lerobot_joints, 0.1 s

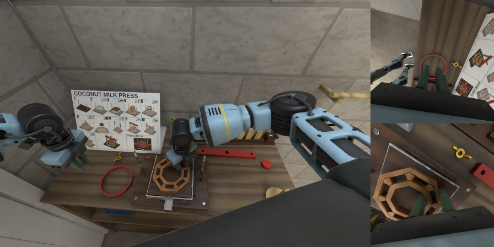R joints 97 26 -104 100 77 -73 52, 437 -92 69, 0 0 -100, 41 -91 0, 33. L joints 119 45 -116 103 -86 73 -56, 479 252 171, -1 2 -100, 94 -35 -2, 18. Torso joints 475. Base. Head -16 45. Camera 144 -22 618, 68 -19 -71, -27 -96 0
{"right_j1.pos": 96.5, "right_j2.pos": 25.9, "right_j3.pos": -104.1, "right_j4.pos": 99.6, "right_j5.pos": 77.1, "right_j6.pos": -73.2, "right_j7.pos": 52.3, "right_grip.pos": 30, "left_j1.pos": 118.9, "left_j2.pos": 45.3, "left_j3.pos": -115.7, "left_j4.pos": 102.6, "left_j5.pos": -85.7, "left_j6.pos": 72.7, "left_j7.pos": -55.6, "left_grip.pos": 16, "t1.pos": 475.3, "forward.pos": 0.0, "left.pos": 0.0, "turn_left.pos": 0.0, "pan.pos": -15.9, "tilt.pos": 45.0}

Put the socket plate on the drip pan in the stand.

{"right_j1.pos": 96.0, "right_j2.pos": 25.9, "right_j3.pos": -104.2, "right_j4.pos": 99.2, "right_j5.pos": 76.8, "right_j6.pos": -72.7, "right_j7.pos": 52.0, "right_grip.pos": 0, "left_j1.pos": 118.9, "left_j2.pos": 45.3, "left_j3.pos": -115.7, "left_j4.pos": 102.6, "left_j5.pos": -85.7, "left_j6.pos": 72.7, "left_j7.pos": -55.6, "left_grip.pos": 16, "t1.pos": 475.4, "forward.pos": 0.0, "left.pos": 0.0, "turn_left.pos": 0.0, "pan.pos": -15.9, "tilt.pos": 44.9}
